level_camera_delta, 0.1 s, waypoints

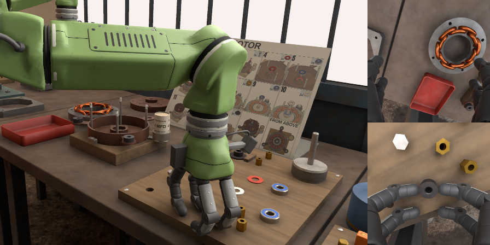R 41 310 471, 0 100 0, 46 0 -89, 24, tips 18 -19 130, 18 20 130, -18 21 130, -18 -21 130. L -328 182 1016, 0 100 0, 96 0 -27, 126, tips 18 74 147, 18 -74 147, -18 -74 147, -18 74 147. Base. Camera 307, 2 30 95, 100 -6 0

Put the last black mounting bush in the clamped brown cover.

R499500500499499501494t500502500i500495500m500495500r500505500 L500500500500501500500 B500499500
